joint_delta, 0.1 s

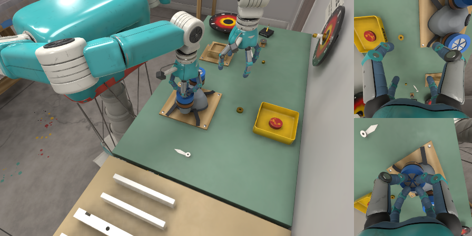R joints 109 22 -83 80 -70 85 139, 427 34 1027, -1 -1 -100, -50 87 0, 25, tips 0 -22 120, 16 0 119, 0 16 119, -16 0 119. L joints 98 49 -71 80 -77 100 -72, 519 189 1085, 0 0 -100, -57 -82 0, 100, tips 0 57 124, 56 0 123, 0 -56 123, -56 0 123. Torso joints 424. Base. Camera 743 -371 1528, -41 47 -78, 77 64 -3

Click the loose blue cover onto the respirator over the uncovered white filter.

R501503503500503502498544t500481503i524500504m500524504r476500504 L499501500500500499499499t500499500i500500500m500500500r500500500 B500500500
